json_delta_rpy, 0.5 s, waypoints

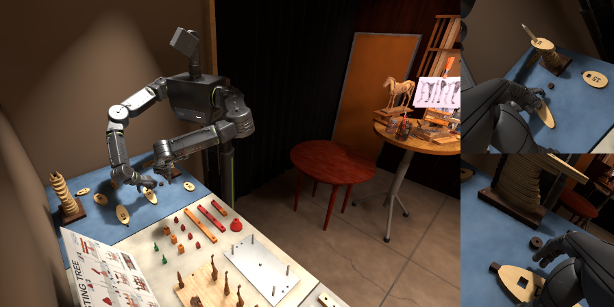R 429 -83 31, -10 -22 -97, -92 40 0, 57, tips 12 4 105, 20 74 106, 6 74 105, -9 34 55, -18 32 50. L 476 130 202, -1 0 -100, 50 87 0, 55, tips 13 -5 104, 20 -73 105, 5 -73 105, -8 -34 55, -18 -33 50. Base. Camera 1044 764 789, -75 -43 -51, -49 87 -2

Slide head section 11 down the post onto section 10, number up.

{"right": {"position": {"x": 0.0, "y": -0.6, "z": -13.9}, "rotation": {"roll": 0.6, "pitch": 0.9, "yaw": 0.1}, "grip": 0.57, "thumb": {"thumb_x": 0.0, "thumb_y": 7.5, "thumb_z": 0.0}, "index": {"index_x": 0.0, "index_y": -7.0, "index_z": 0.0}, "middle": {"middle_x": 0.0, "middle_y": -8.5, "middle_z": 0.0}, "ring": {"ring_x": 0.0, "ring_y": 0.0, "ring_z": -0.6}, "little": {"little_x": 0.3, "little_y": 0.0, "little_z": 0.0}}, "left": {"position": {"x": 0.4, "y": -0.3, "z": -0.1}, "rotation": {"roll": 0.0, "pitch": 0.1, "yaw": 0.0}, "thumb": {"thumb_x": 0.1, "thumb_y": 0.3, "thumb_z": 0.0}, "index": {"index_x": 0.0, "index_y": 0.7, "index_z": 0.0}, "middle": {"middle_x": 0.0, "middle_y": 0.7, "middle_z": 0.0}, "ring": {"ring_x": 0.0, "ring_y": 0.0, "ring_z": 0.1}, "little": {"little_x": 0.1, "little_y": 0.0, "little_z": 0.0}}, "base": {"forward": 0.1, "left": 0.1, "turn_left": 0.0}}
